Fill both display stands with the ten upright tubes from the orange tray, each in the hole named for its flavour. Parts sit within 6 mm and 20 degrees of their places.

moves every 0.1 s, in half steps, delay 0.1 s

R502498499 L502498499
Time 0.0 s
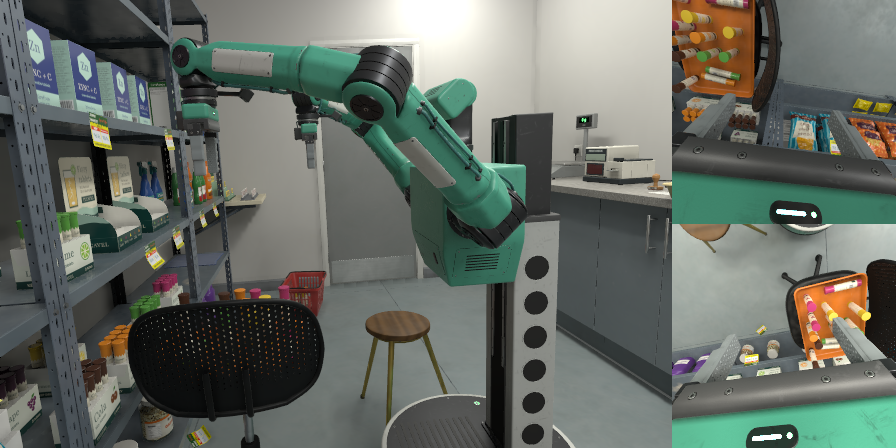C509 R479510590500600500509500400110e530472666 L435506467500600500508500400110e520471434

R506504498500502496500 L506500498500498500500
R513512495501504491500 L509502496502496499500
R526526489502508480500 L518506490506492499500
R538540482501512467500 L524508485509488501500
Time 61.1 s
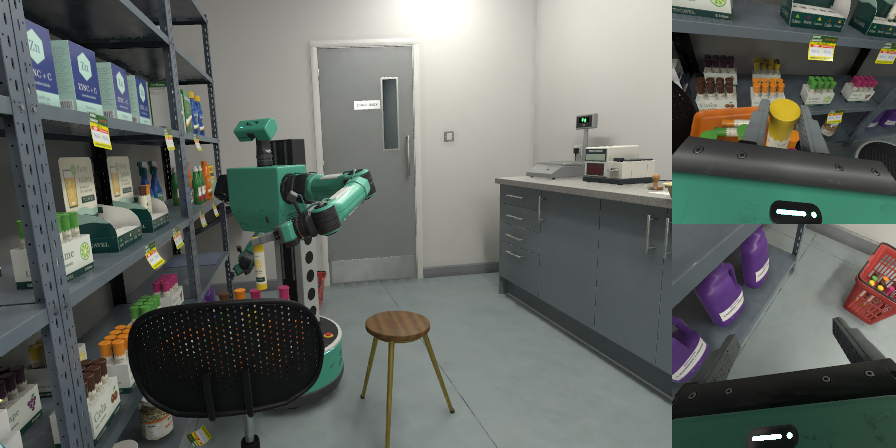C509 R360658826465556575576470557110e401581862 L437554553405526518519500598033e522526630

L443436581500510500500e527482523
L440446584500512500500e521486519
L437452588500512500500e518490516
L437454588500512500500e511488511
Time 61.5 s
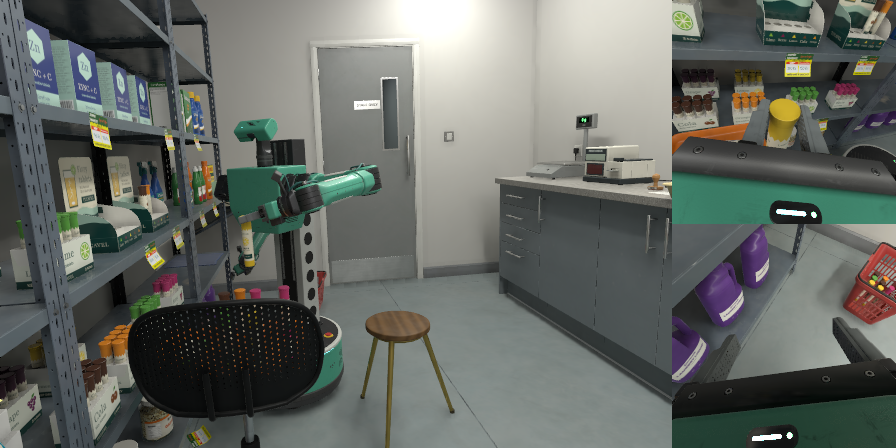C509 R360658826465556575576470557110e401581862 L425542570407527525526500597033e527523634

L436458588500512500500e505488507
L434462591501512502500e502488504
L434466591501512502500e495488498
L434466591500512500500e492484497
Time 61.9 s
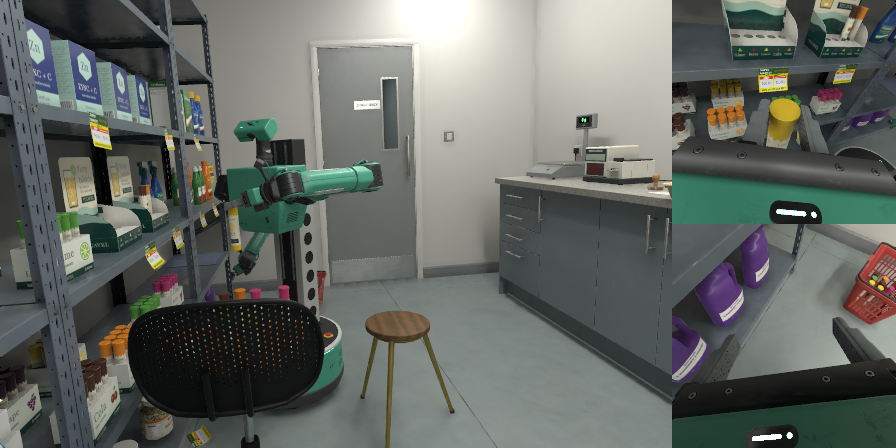C509 R360658826465556575576470557110e401581862 L411534588409526532533500594033e527520635

L434468591498514501500e486482493
L433472592498514501500
L431472593500514500500
L433474592500512500500
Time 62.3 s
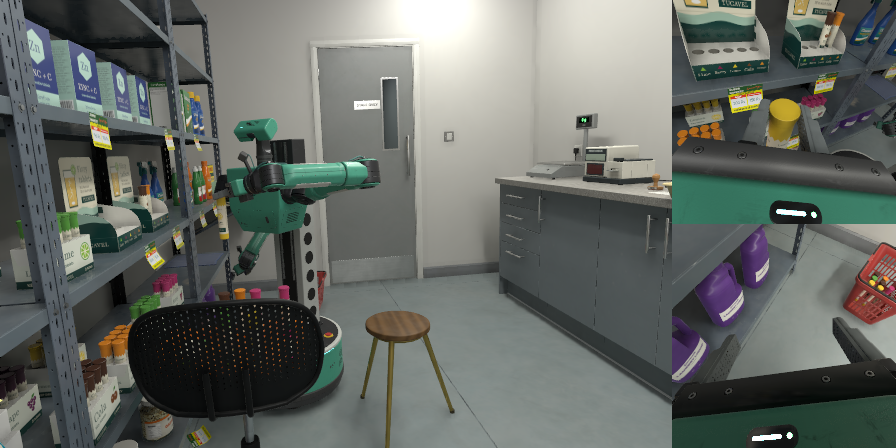C509 R360658826465556575576470557110e401581862 L398528607413526541542501591033e523517633

L433476592500512500500e464474483
L431478593500512500500e460468482
L430478591500512500500e453466481
L430480591500512500500e450468480
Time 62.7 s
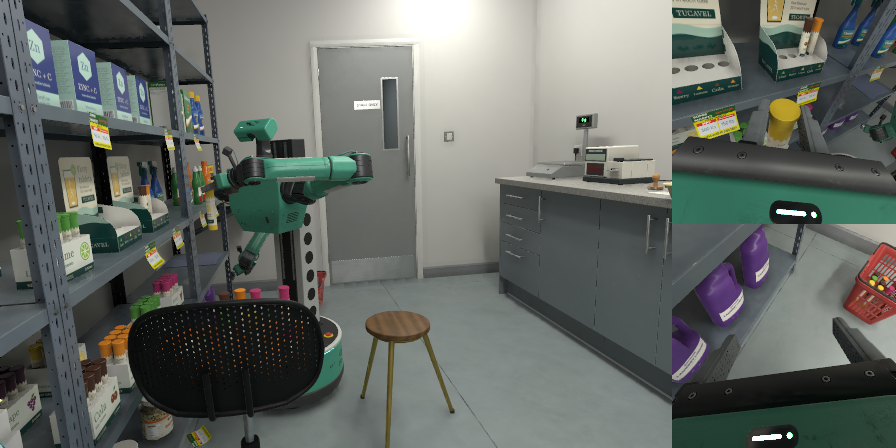C509 R360658826465556575576470557110e401581862 L383524626417527548550501587033e515510629

L430480591500510500500e444466480
L431482593500510500500e439468480
L429484593501510502500e433470481
L428484592501510502500
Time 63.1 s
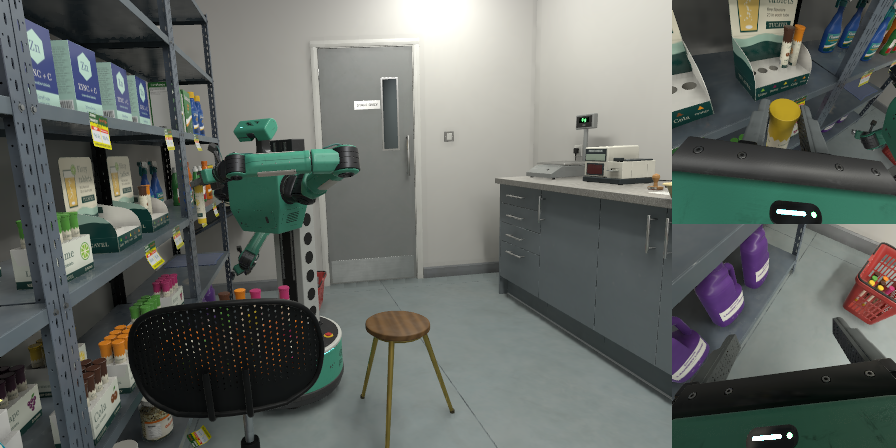C509 R360658826465556575576470557110e401581862 L369520644421527555557500582033e502503625

L427486590500508500500
L427486590500508500500
L427488590500508500500e411470490
L427490590500508500500e406470494
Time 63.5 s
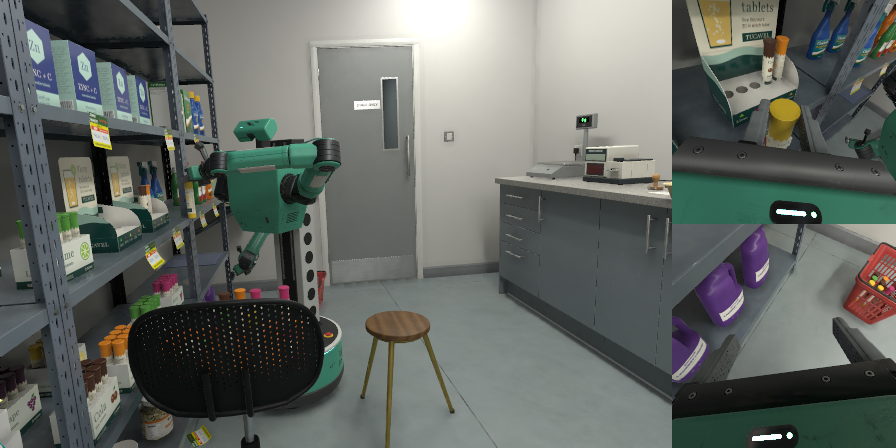C509 R360658826465556575576470557110e401581862 L353518663424526560562500578033e484497622

L428492585500506500500e406472499
L436494575501504502500e416480501
L447496560501504502500e429488502
L463496542e449494502
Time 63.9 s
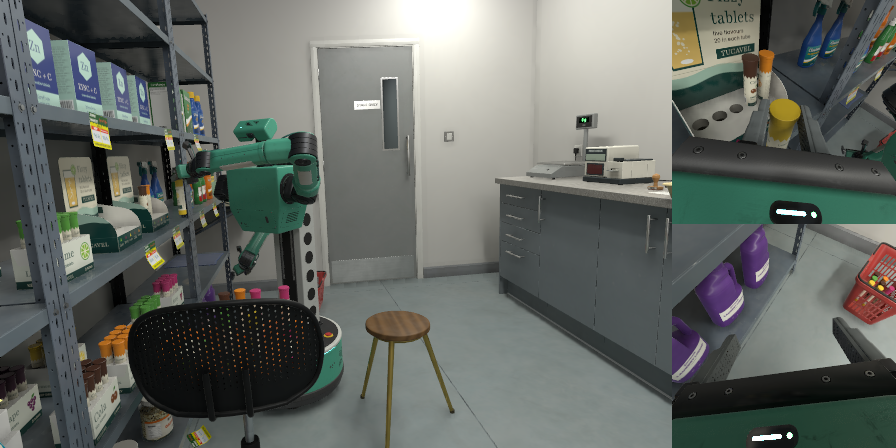C509 R360658826465556575576470557110e401581862 L338517680427526563566500575033e466493622

L479496526500502500500
L492498512
hold
hold
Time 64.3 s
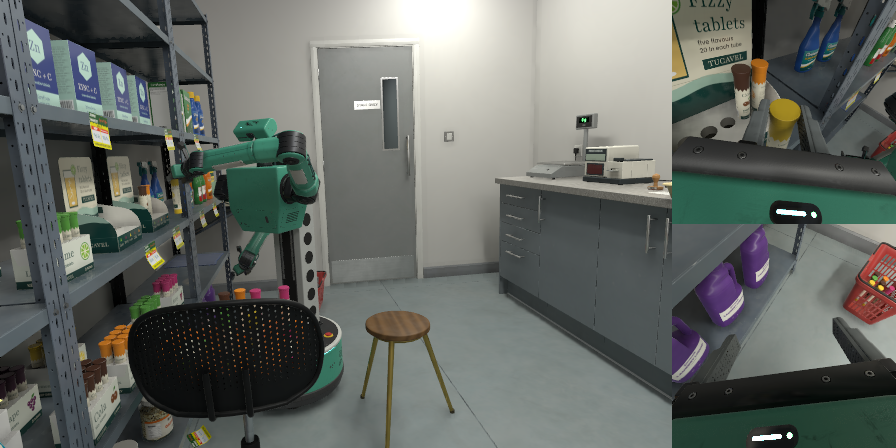C509 R360658826465556575576470557110e401581862 L335516684428526564566500575033e462492622

hold
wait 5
L494498501
L481498497
L459496496
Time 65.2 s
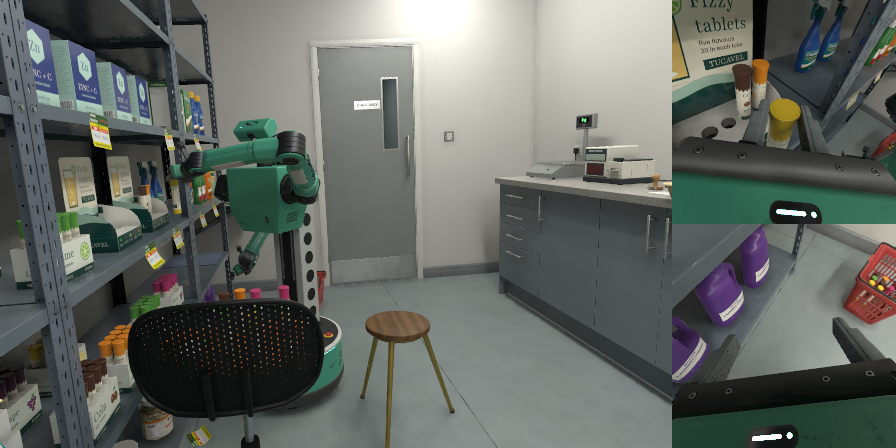C509 R360658826465556575576470557110e401581862 L333516683428526564566500575033e461492622

L440494493
L424492491
L415494490
L416494492
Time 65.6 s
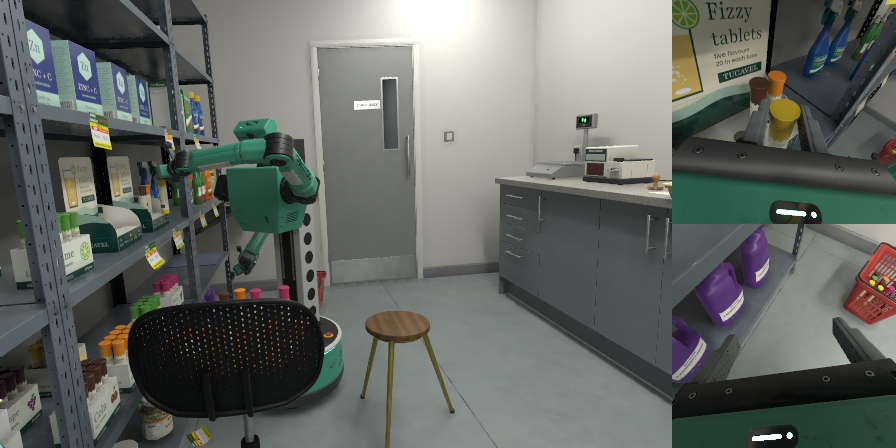C509 R360658826465556575576470557110e401581862 L318515681428526564567500575033e447493624

L423496492
L434496493
L446498495e449502518
L462500497
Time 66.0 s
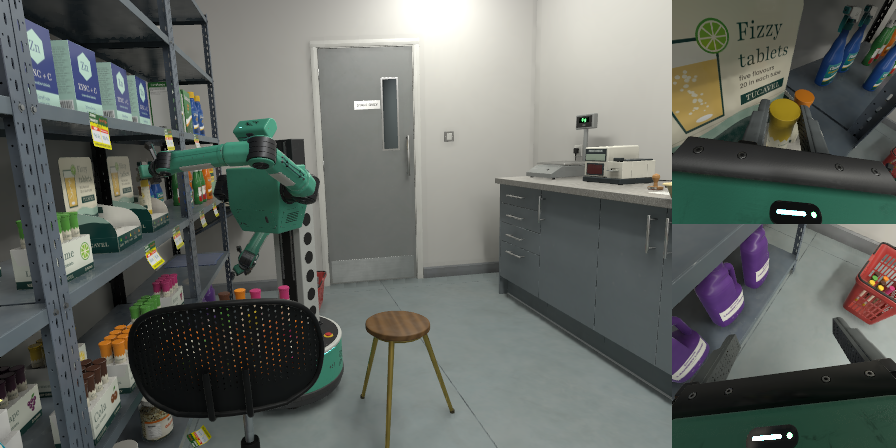C509 R360658826465556575576470557110e401581862 L303515679428526564567500575033e433495627

L477502497
L491502499
hold
L503498501
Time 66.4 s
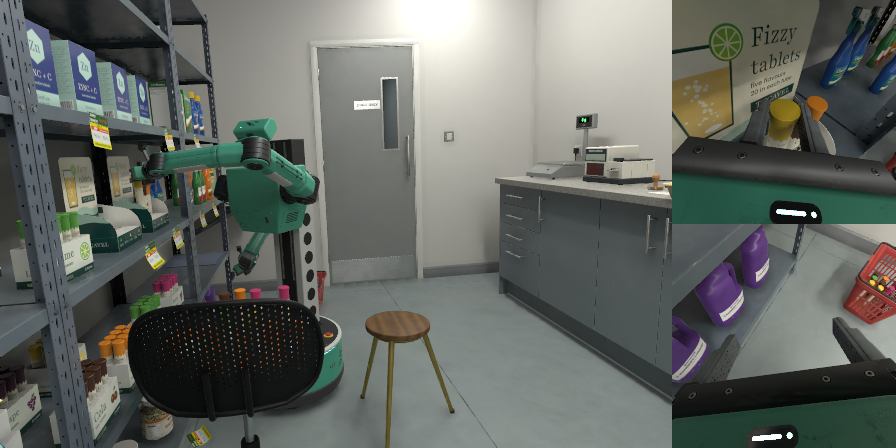C509 R360658826465556575576470557110e401581862 L300516679428526564566500575033e430495628

hold
L503498501
hold
L503500501
L503504501
L502508499
L502508499
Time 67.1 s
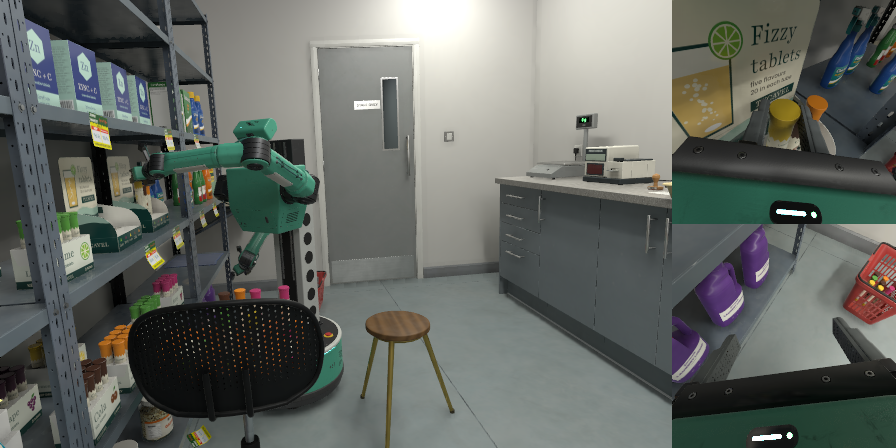C509 R360658826465556575576470557110e401581862 L300517678428526564566500575033e430496627

L501508502
L501508502
L503508501
L503508501
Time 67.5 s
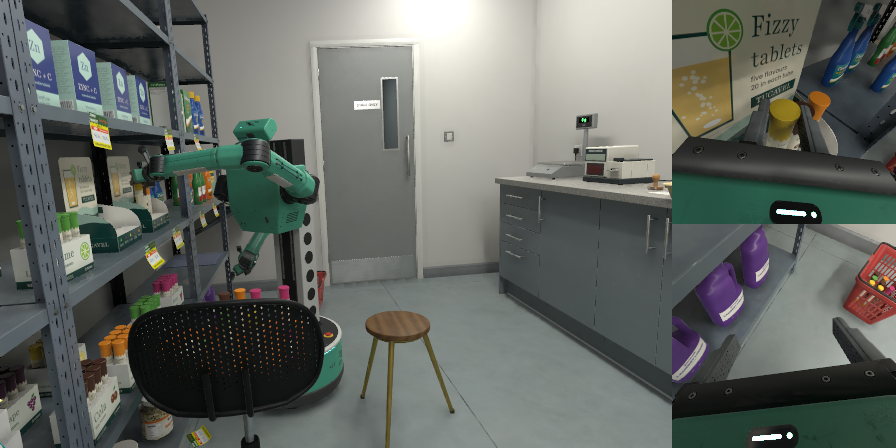C509 R360658826465556575576470557110e401581862 L300519678428526564566500575033e430498627

L503508501
L503510501
L503508501
L503508501
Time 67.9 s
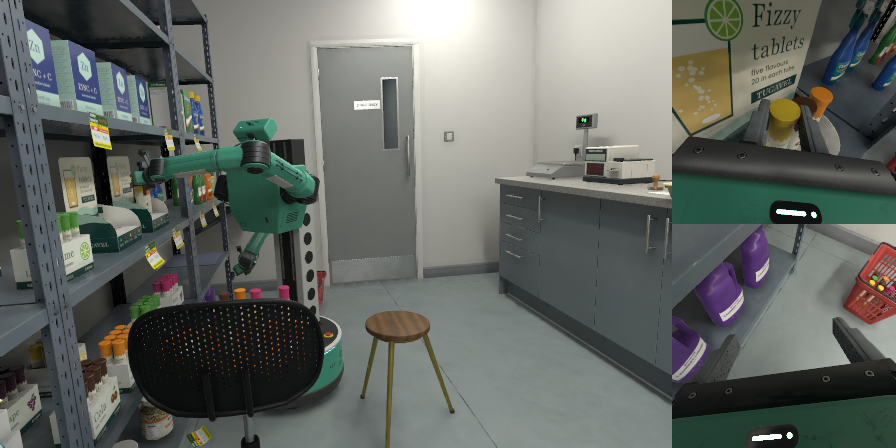C509 R360658826465556575576470557110e401581862 L300521678428526564566500575033e430499626

L503508501
L503510501
L503508501
L503508501
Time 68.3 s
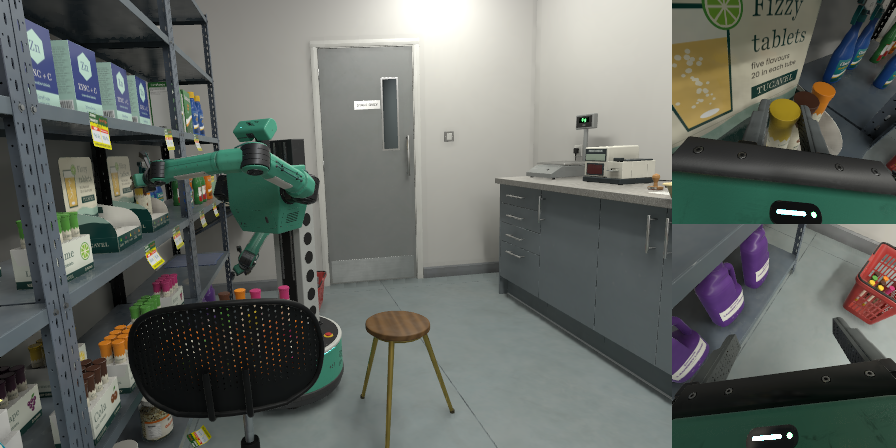C509 R360658826465556575576470557110e401581862 L300524678428526564566500575033e430501626

L503506501
hold
hold
L501498502500500500513
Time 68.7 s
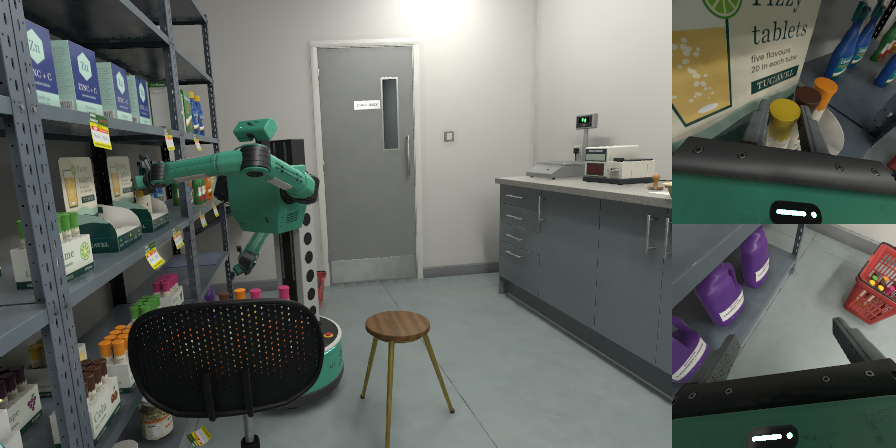C509 R360658826465556575576470557110e401581862 L300525678428526564566500575033e430501625

hold
hold
hold
L504498500
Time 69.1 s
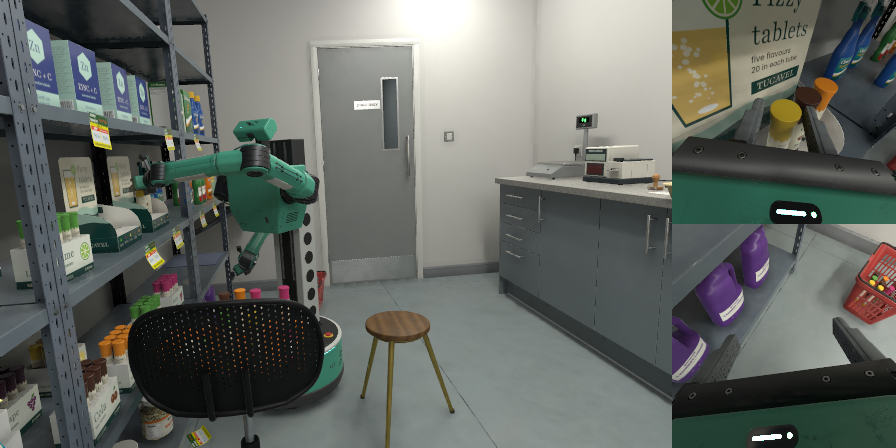C509 R360658826465556575576470557110e401581862 L300525678428526564566500575046e430501626

L508494494
L517488488
L530480485
L544476486
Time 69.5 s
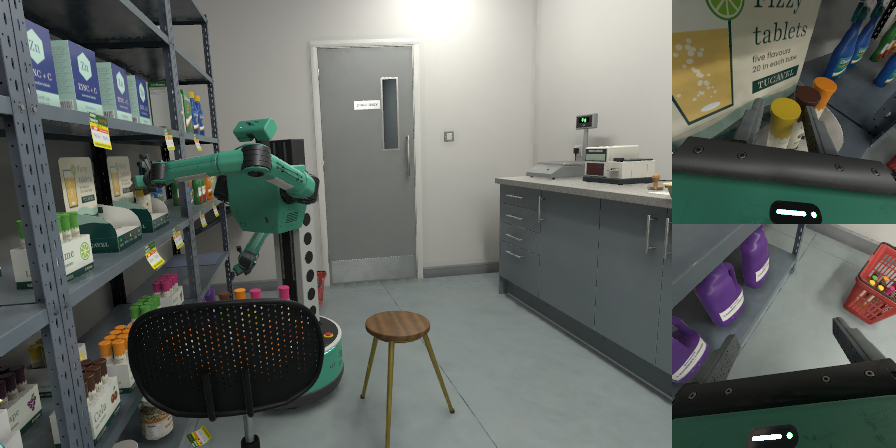C509 R360658826465556575576470557110e401581862 L302524677428526564566500575046e433500625

L559476495
L573480504
L587484511e579478490
L594492512
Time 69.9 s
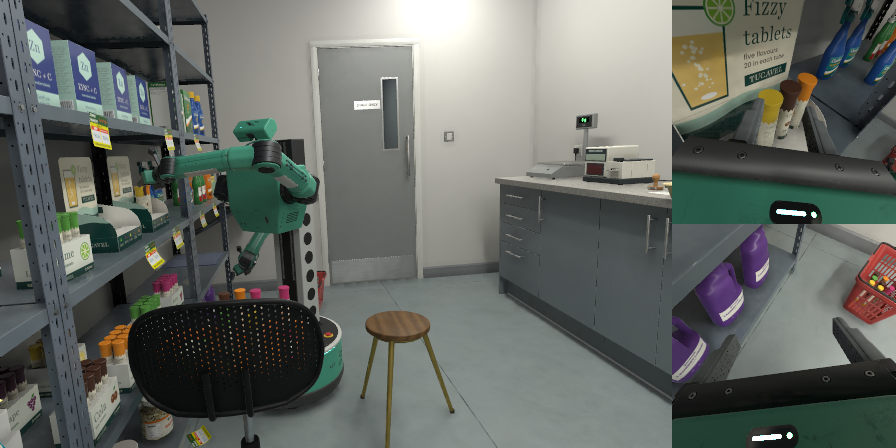C509 R360658826465556575576470557110e401581862 L315519676428526564566500575046e447497622

L594498506500500500500
L592502496500498500500
L591506479500496500500
L594512464500492500500e606510498
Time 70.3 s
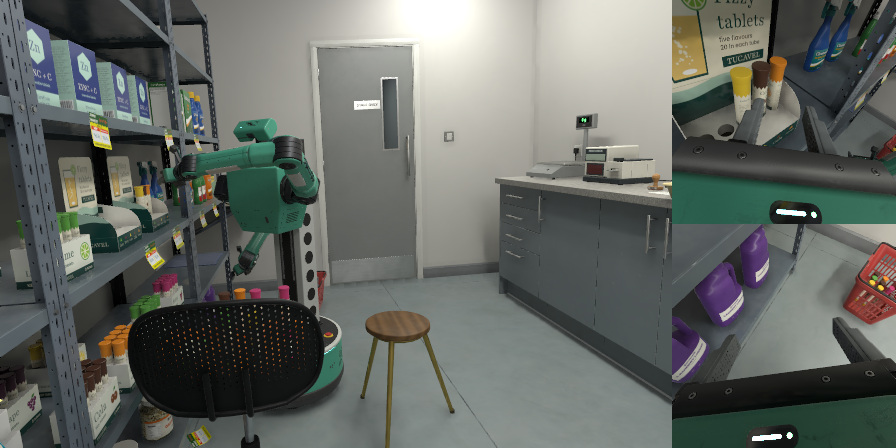C509 R360658826465556575576470557110e401581862 L334519676427526563565500576046e466497620

L593516447500490500500e612518502
L589518438501490502500e609526506
L583522430501490502500
L579524425501490502500
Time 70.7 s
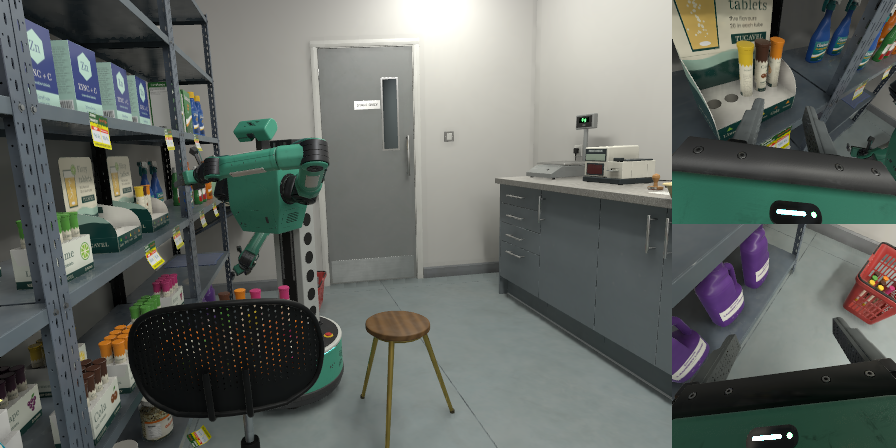C509 R360658826465556575576470557110e401581862 L353523664422524557559500581046e489502621

L575524420500488500500
L572526419500486500500
L567526417501486502500e577534523
L563528414501486502500
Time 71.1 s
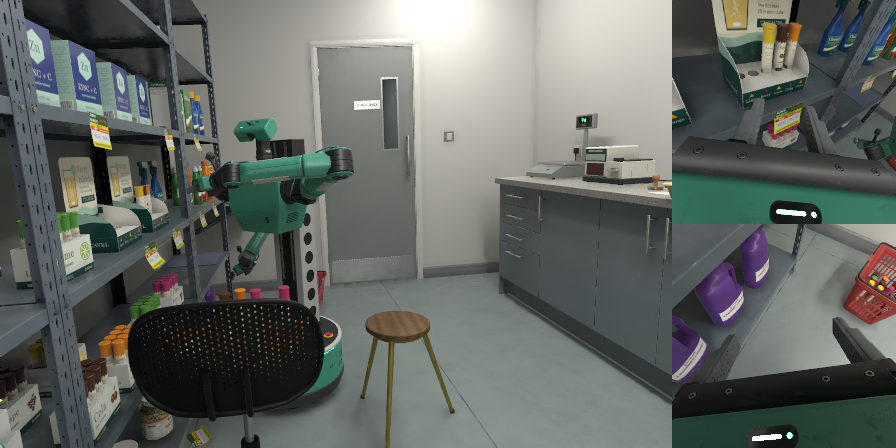C509 R360658826465556575576470557110e401581862 L369529647417523550551501586046e508511625

L561528413501484502500
L560532411503482501500
L557532410501482502500
L556532411501482502500e543530523
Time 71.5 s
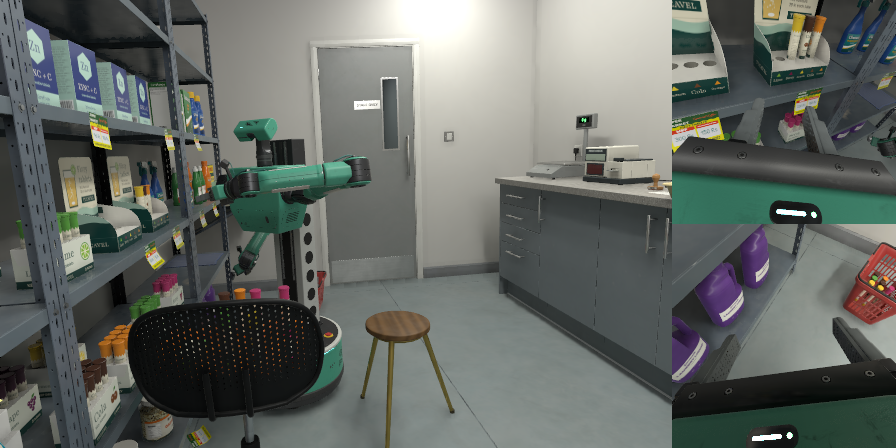C509 R360658826465556575576470557110e401581862 L382535629411521540541500591046e521519630

L553532410501482502500e538522523
L553532410501480502500
L550534409499480503500
L548536410499482503500
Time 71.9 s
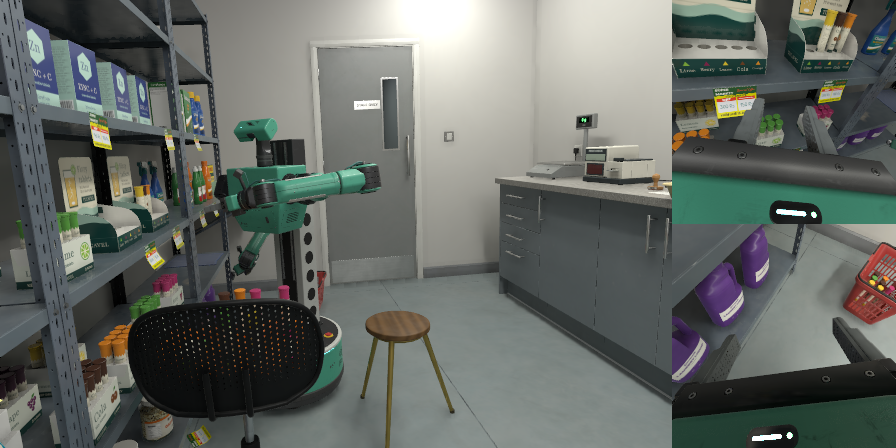C509 R360658826465556575576470557110e401581862 L393542609406520527528500596046e528525635

L546536409501482502500
L545536407501482502500e509514505
L546538409501482502500e503510501
L544542409499482503500e496512495
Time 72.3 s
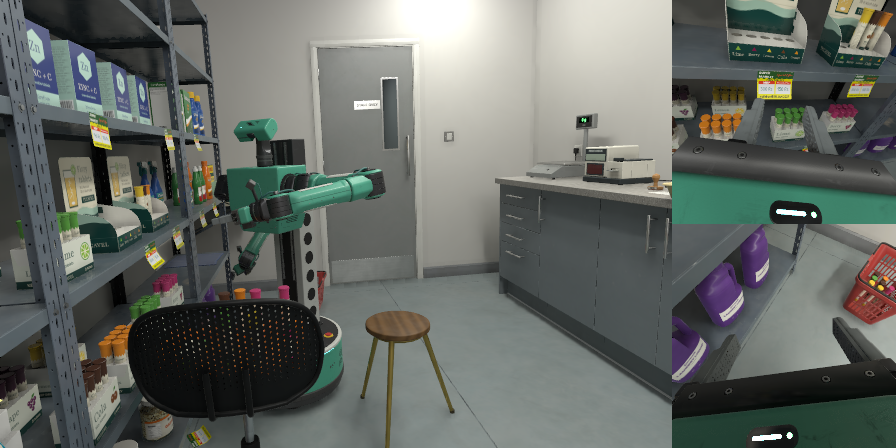C509 R360658826465556575576470557110e401581862 L403550590403518515516500599046e529528636

L541544408499482503500e492514492
L540544409499484503500e486510488
L538546410501486502500
L538550410501486502500
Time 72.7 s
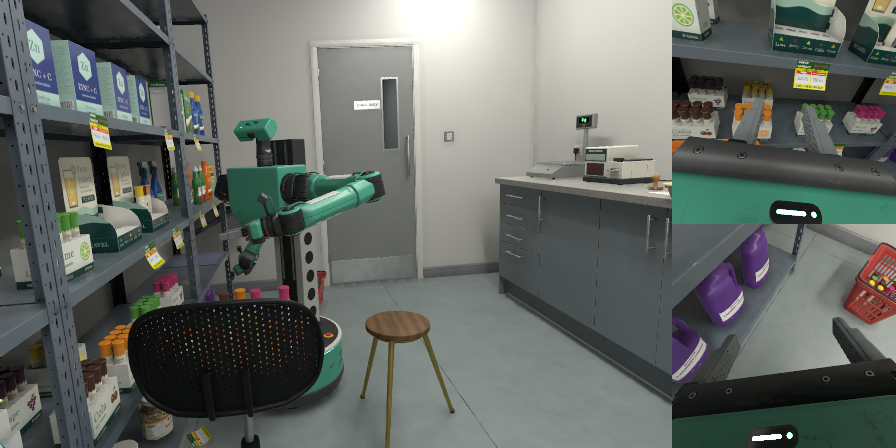C509 R360658826465556575576470557110e401581862 L413562568401516503503500600046e527531633

L534554412499486503500
L532558412498488501500
L526562417498488501500
L523566421501488502500
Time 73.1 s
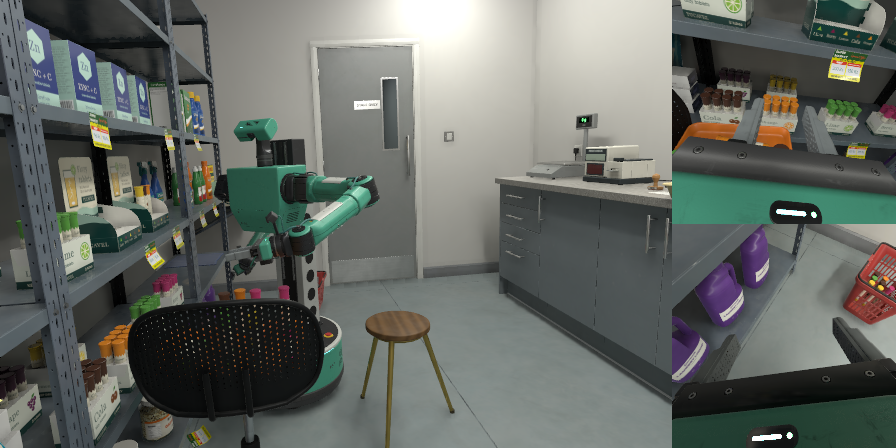C509 R360658826465556575576470557110e401581862 L419572551401515495495501600046e518536627

L516566436501490502500e449532472
L510560452498492501500e452530475
L503544471
L498528486
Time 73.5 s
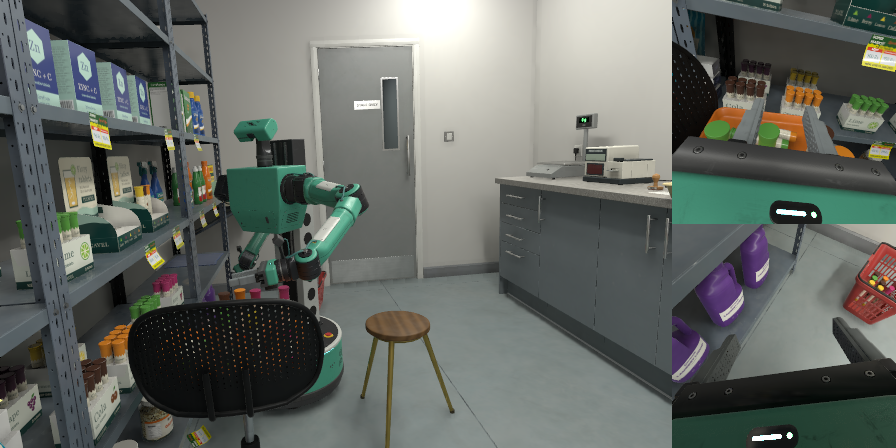C509 R360658826465556575576470557110e401581862 L423586538402514489489500599046e509542622

L498512496
hold
hold
hold
hold
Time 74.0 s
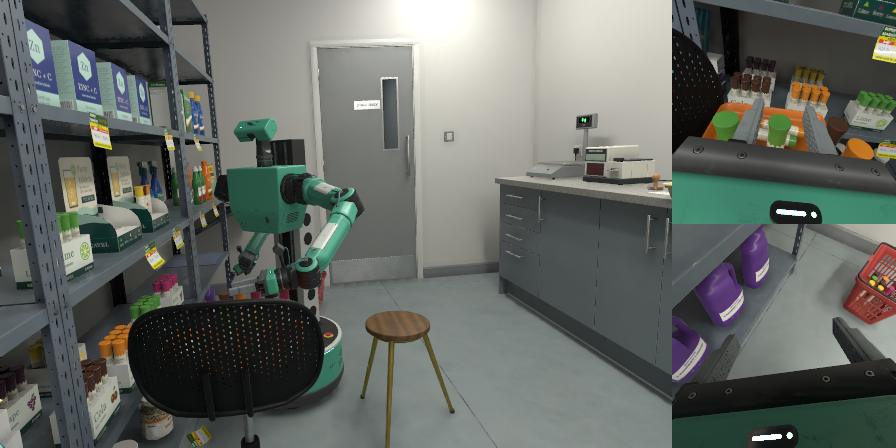C509 R360658826465556575576470557110e401581862 L423589537402514489489501599046e507544622

hold
L498496501
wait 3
L493506503
L486518504
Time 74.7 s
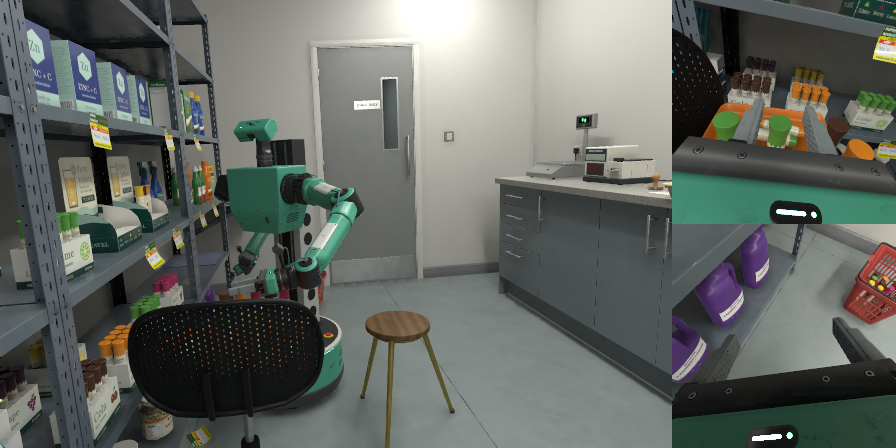C509 R360658826465556575576470557110e401581862 L422589537402514489489501599046e507544622

L479532502
L474540500
L472540501
L476532499502500499500
